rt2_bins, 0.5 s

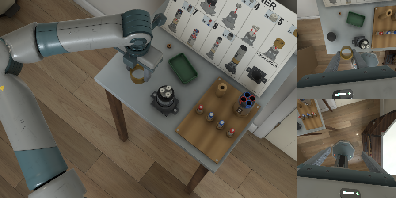R 399 -20 330, 0 0 -100, 0 -100 0, 128. L 410 551 151, -1 1 -100, 42 -91 -1, 51. Camera 202 125 1253, 16 29 -94, 87 -50 -1

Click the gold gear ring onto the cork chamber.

0 128 127 128 128 128 128 0 157 81 127 128 128 128 177
